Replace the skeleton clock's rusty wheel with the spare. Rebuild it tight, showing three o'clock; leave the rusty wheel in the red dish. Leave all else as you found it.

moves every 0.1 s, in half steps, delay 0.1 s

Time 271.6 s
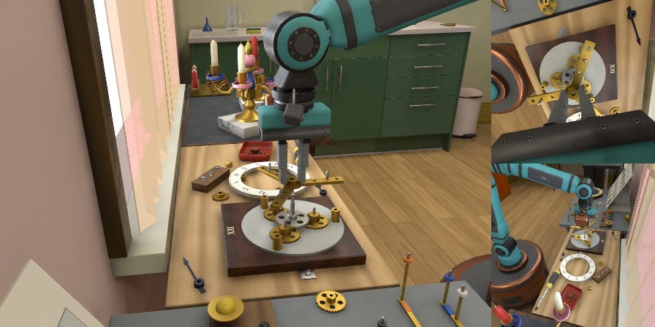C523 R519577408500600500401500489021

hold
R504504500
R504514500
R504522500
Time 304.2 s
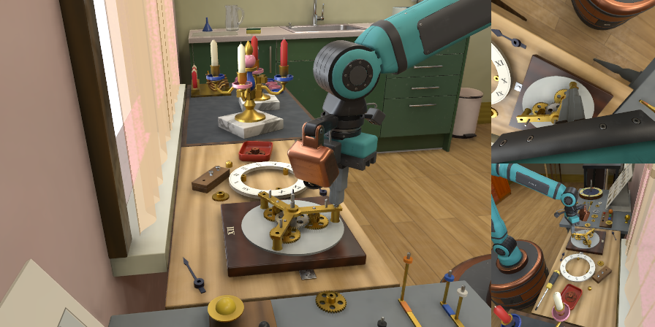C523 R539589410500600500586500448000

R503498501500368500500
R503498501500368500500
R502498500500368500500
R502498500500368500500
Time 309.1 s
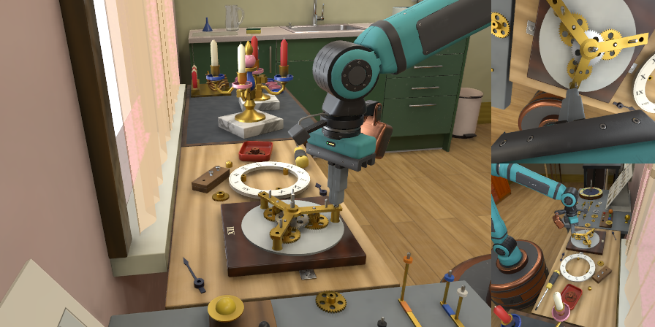C523 R539589409500600500423500564000

R501498502500368500500
R501498502500368500500
R502498501501368502500
R502498500500368502500
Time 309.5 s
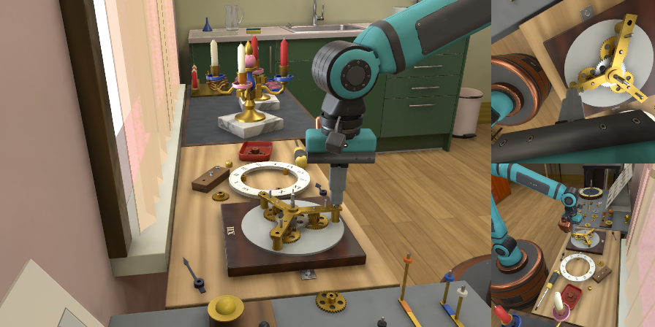C523 R539589410500600500401500487000

R502498500500368502500
R502498501500368500500
R502498501500368500500
R501496501500368500500
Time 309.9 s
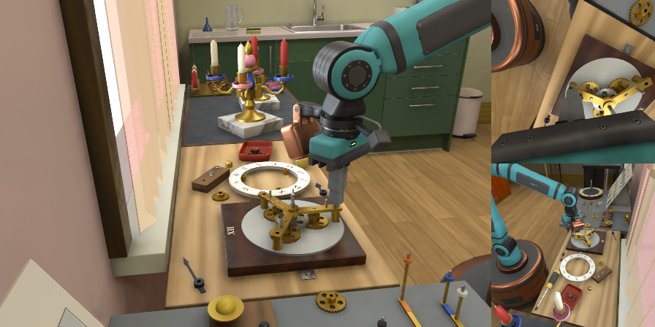C523 R539589410500600500434500425000

R503496500500368500500
R503498501500368500500
R502498502500368500500
R502498502498368500500
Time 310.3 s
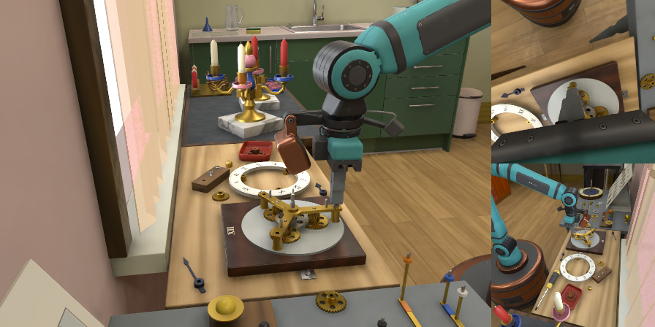C523 R539589410500600501520501402000

R502498500498368500500
R502498501500368500500
R502498501500368500500
R501498501500368500500
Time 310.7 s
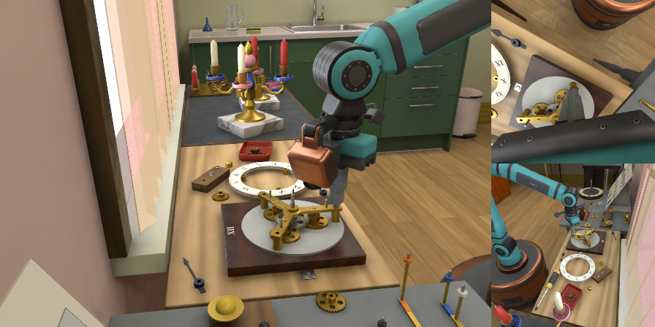C523 R539589410500600500580500440000

R503498501500368500500
R503498501500368500500
R502498500500368500500
R502498500500368500500
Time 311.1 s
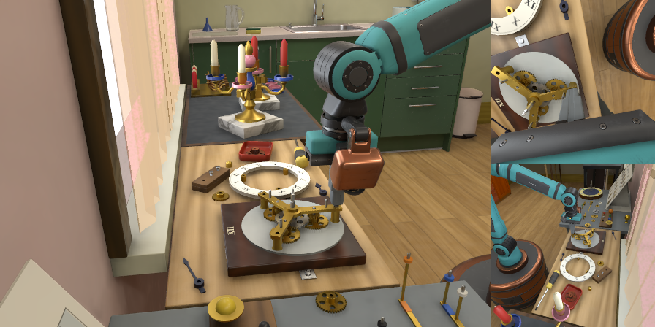C523 R539589410500600500598500517000

R502498501500368500500
R502496501500368500500
R502498501500368500500
R501498502500376500500
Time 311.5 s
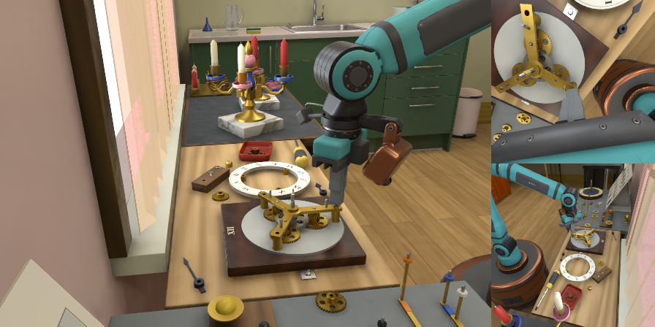C523 R539589410499600500545500589000

R503506501500414500500
R502512501500466500500
R502512500500534500500
R502510500500588498500
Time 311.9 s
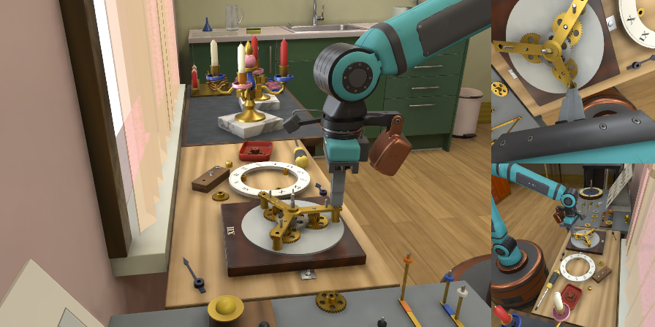C523 R539590410499600500516501599000

R502510500500622498500
R500510500500632500500
R501510502500634500500
R501510502500634500500
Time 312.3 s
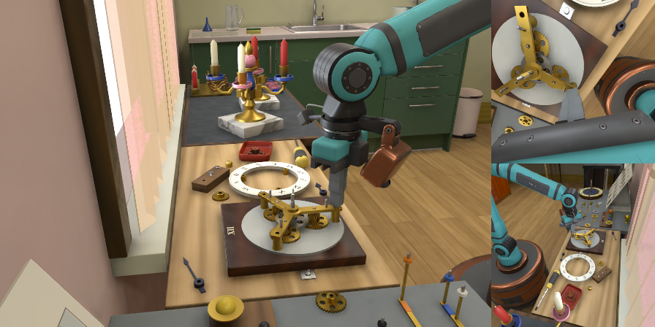C523 R539590410500600500580500560000

R502510501500636500500
R502510501500636500500
R502510500500636500500
R502510502500634500500
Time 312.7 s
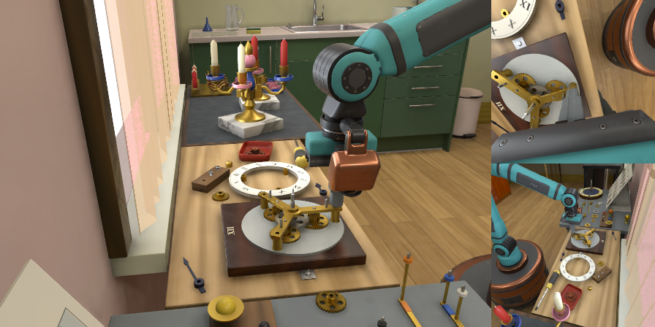C523 R539590409500600500600500492000

R502510502500634500500
R501510502500634500500
R501510502500634500500
R501510501501634501500
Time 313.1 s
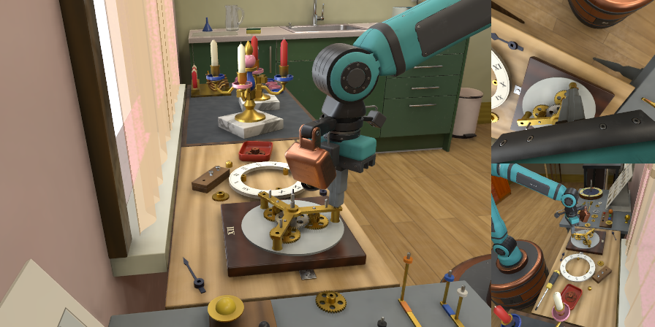C523 R539590409500600499562499422000

R502510501502634501500
R502510501502634501500
R502510500500636500500
R502510502500636500500
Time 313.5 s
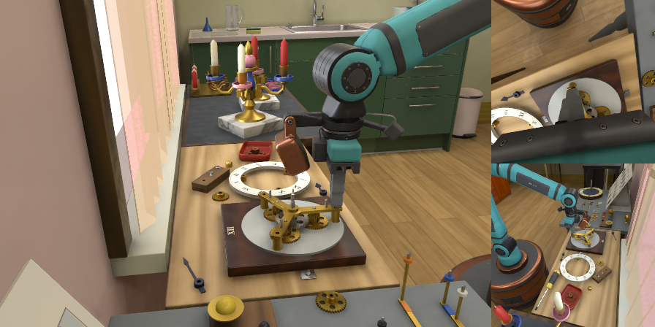C523 R539590409500600500475500403000

R502510501500636500500
R503510501502634499500
R503510500502634499500
R502510501501634498500
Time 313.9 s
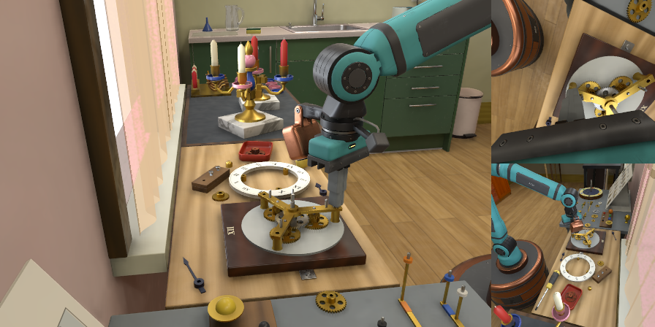C523 R539590410500600500412500453000

R502510501500634500500
R502510501500634500500
R502510500500634500500
R502510500500634500500
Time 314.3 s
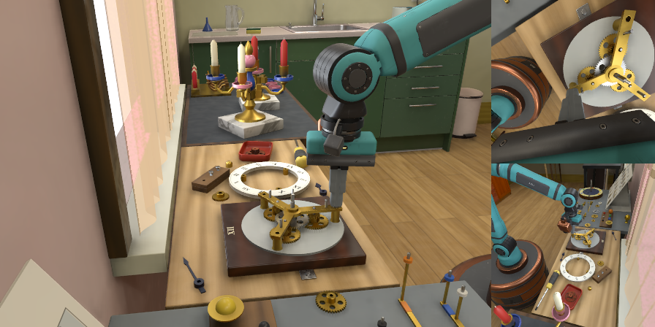C523 R539590410500600500405500532000

R502510499500634500500
R503510501499628498500
R503510500499590499500
hold
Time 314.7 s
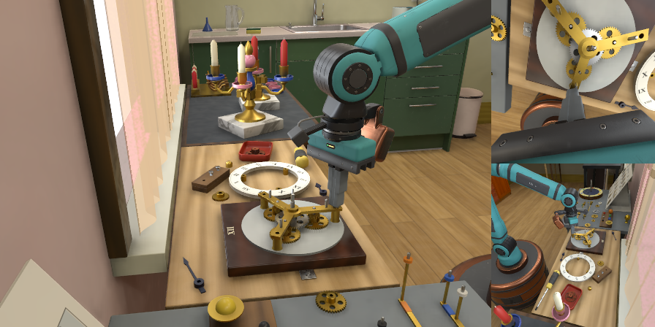C523 R539590410500600500452500588000

R503510499500514500500
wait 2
R503502499
R503492499
R503480499
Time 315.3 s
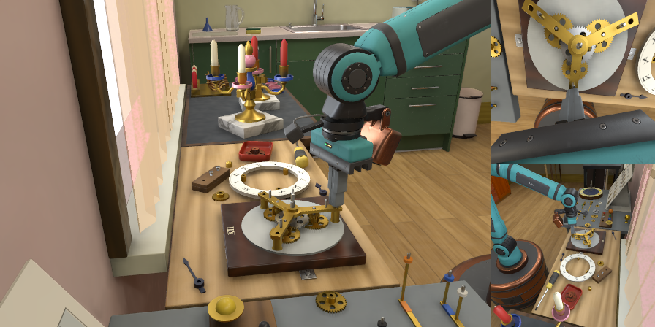C523 R539590410500600500457500590000

R498468504500498500500
R482464520500482500500
R459468540500462500519
R432480562500442500500
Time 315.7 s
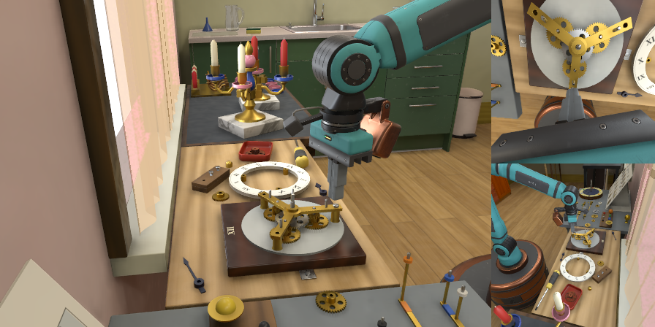C523 R537585411500600500452500588000

R416488578500430500500
R407494588500422500500
R404498591500418500500
R402498592501416502500
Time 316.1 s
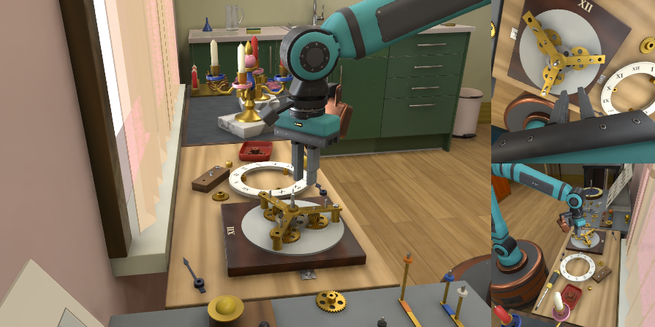C523 R524584423501600500423501564019

R401498594501416502500
R402498594501418502500
R401498594501418502500
R403498592500418502500
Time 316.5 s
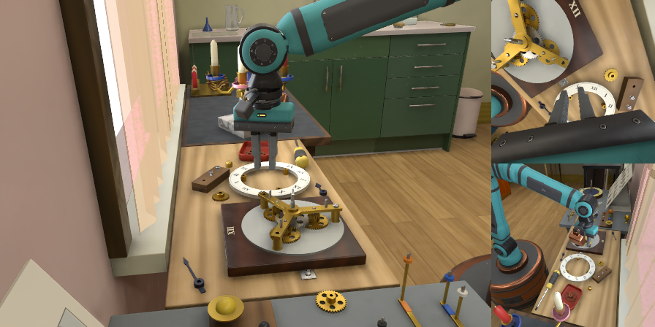C523 R504584441501600500401501511019

R404498591500418502500
R411504585500422502500
R418512577500430502500
R435524560501440503500
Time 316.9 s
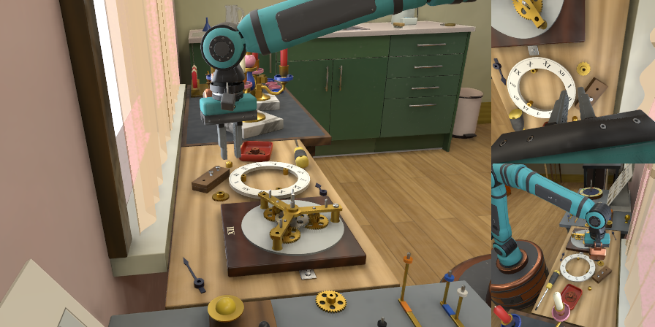C523 R489584456501600499405500467019

R454532547502452501500
R473534526502466501500
R488528514502478501500
R496518505499488502500
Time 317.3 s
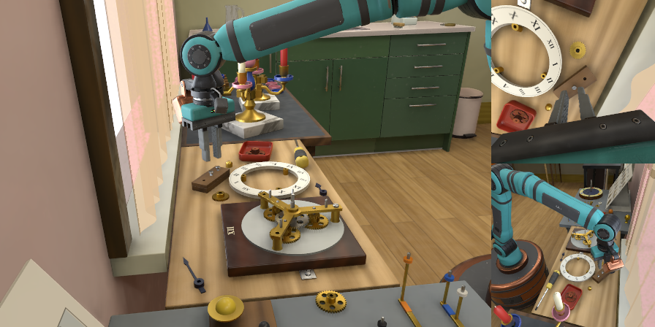C523 R478590465501600500422500437019

hold
hold
hold
hold
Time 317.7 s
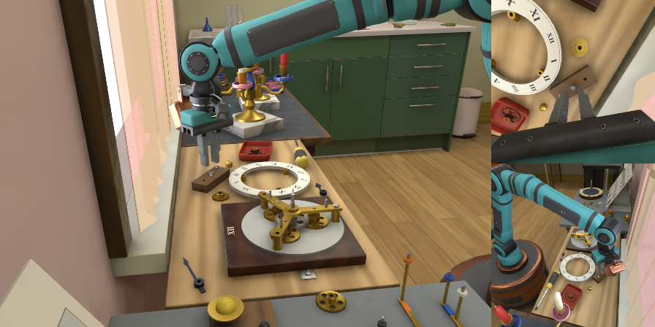C523 R478592465500600499424500435019

hold
hold
R503496497
hold
hold
R502498501
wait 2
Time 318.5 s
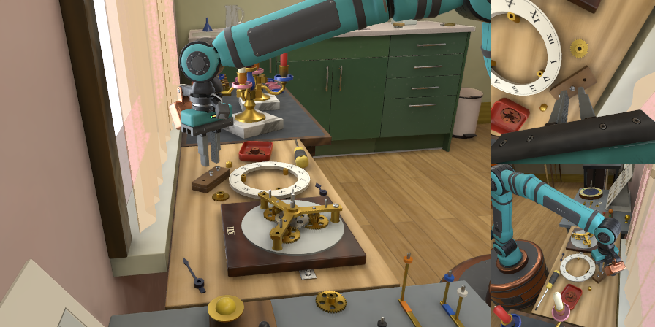C523 R478592465500600499424500435019

R502518501
R502536501
R502540501
R502522501502500501500
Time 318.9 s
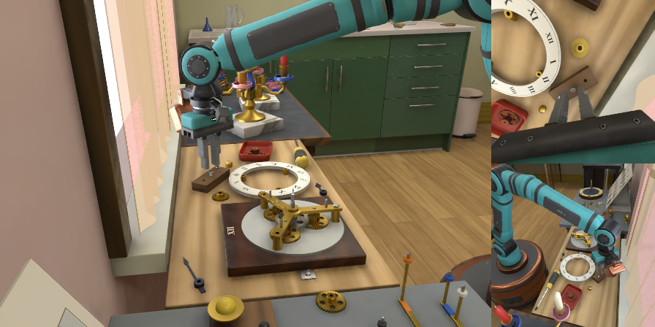C523 R478596465500600499424500435019

R503506500
hold
hold
hold
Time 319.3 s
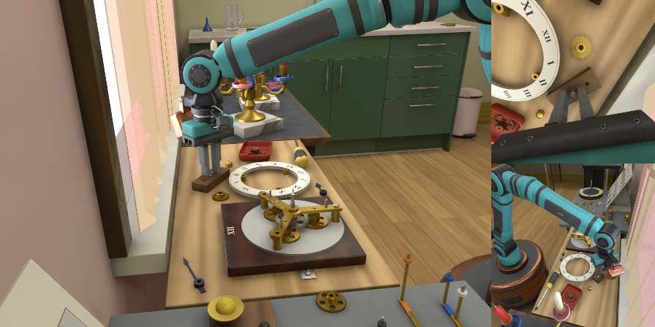C523 R478598465500600500424500435019

R502498501500500500481
hold
hold
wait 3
R501488498
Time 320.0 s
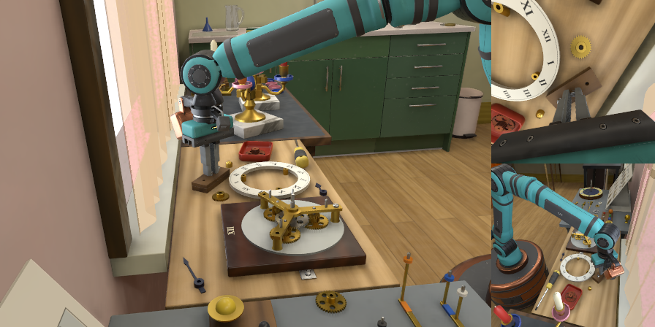C523 R478598465500600500424500435010

R501480498
R503470500
R503462500500498500500
R505446494500494500500
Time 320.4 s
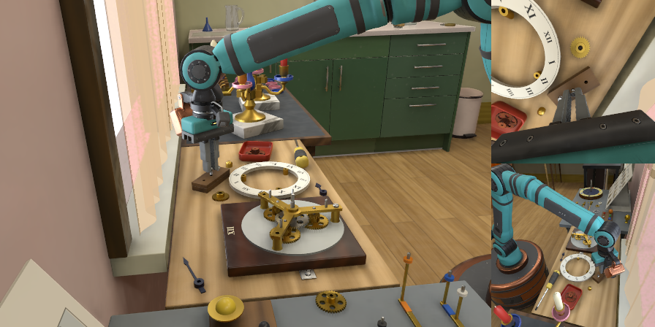C523 R478595465500600500424500435010

R509432481500486500500
R523430453500472500500
R534440425500458500500
R545460400500444500500
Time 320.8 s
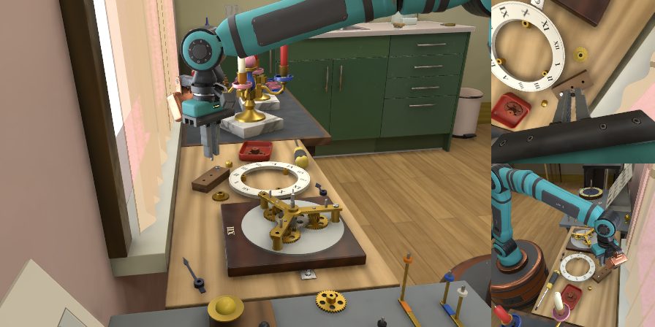C523 R481583458500600500435500424010

R549478388500432500500
R552492383499422498500
R552496382499414498500
R552496382497406499500
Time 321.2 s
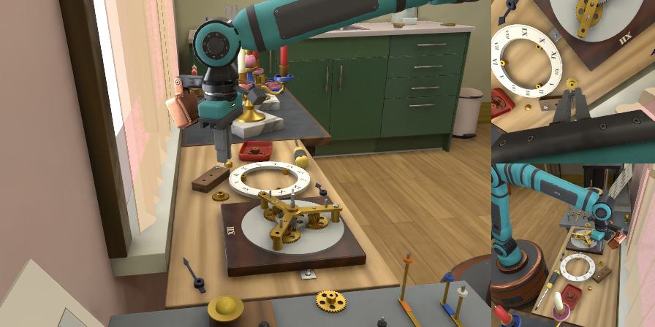C523 R490581437500600501476501403010

R554498384498400500500
R554498385498394500500
R552498385498388500500
R550498386498386500500
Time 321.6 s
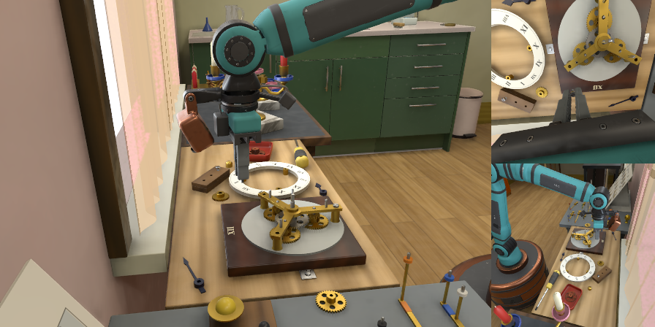C523 R499581416500600501540501408010

R550498391498386499500
R546502399498390499500
R541504409499394499500
R535512425499408498500
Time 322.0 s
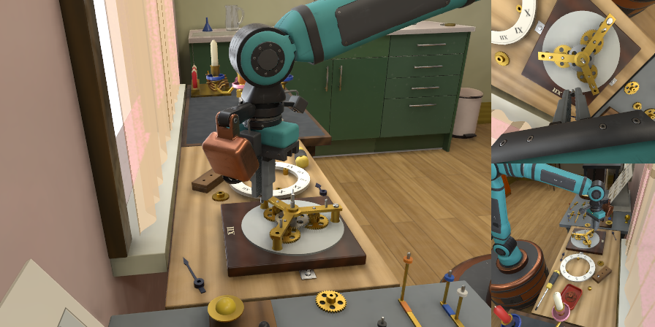C523 R507581398500600501589500455010

R529520441500422500500
R518524465498444501500
R510522481498464500500
R506514495498482500500
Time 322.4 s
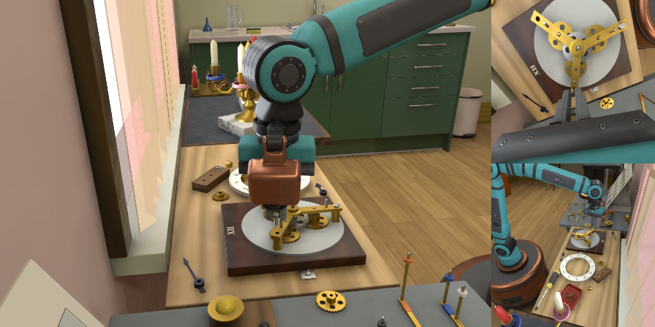C523 R511585390500600500600500493010

R502506498
R502498500
hold
hold
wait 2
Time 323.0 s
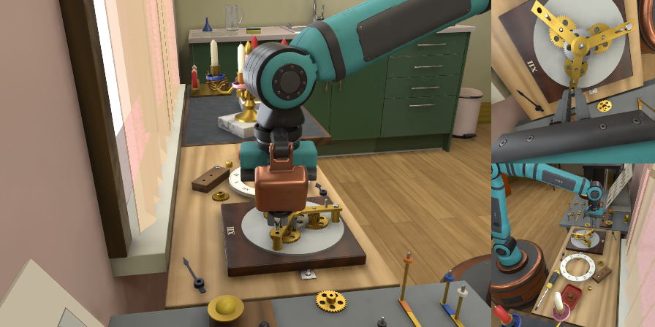C523 R511587389500600500600500496010

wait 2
R502498502
R502500502
R502504502
R502508502
R502510502
R502508502
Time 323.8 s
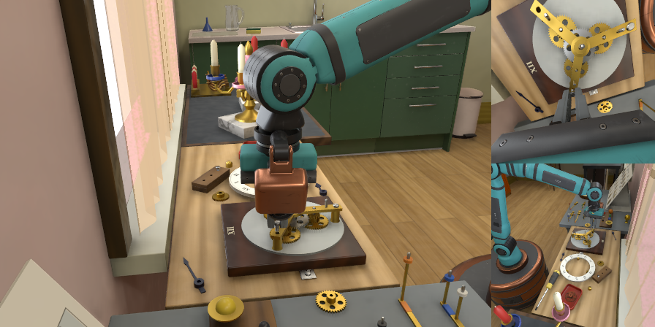C523 R511588389500600500600500496010

R502504502
hold
hold
hold
R504504500
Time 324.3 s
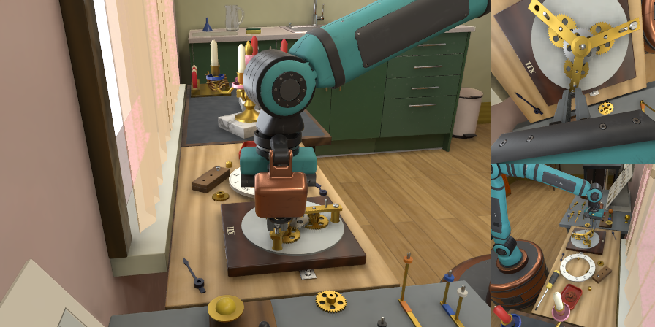C523 R511589389500600500600500496010

R502510500
R502510502
R502504502
R502500502500500500500
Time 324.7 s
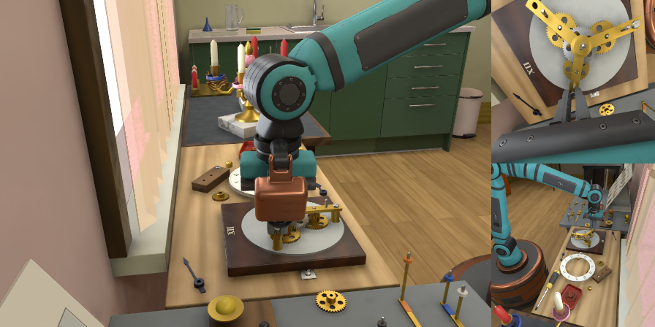C523 R511591389500600500600500496010

hold
hold
R502500502500500500510
R502500502500500500506
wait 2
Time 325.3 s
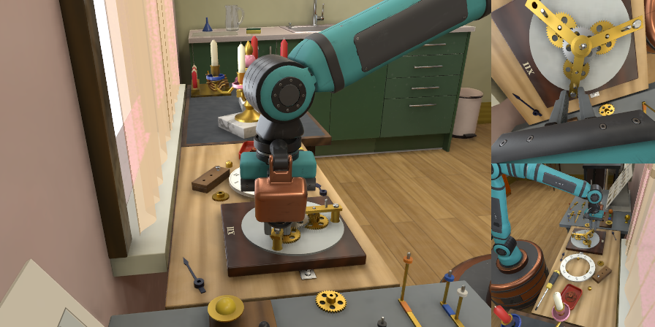C523 R511591389500600500600500496016

hold
hold
R502486502
R502478502
hold
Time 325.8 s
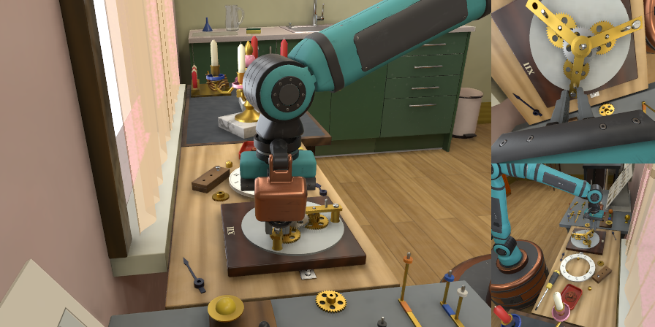C523 R511589389500600500600500496016

R502490500
R500496500
hold
hold
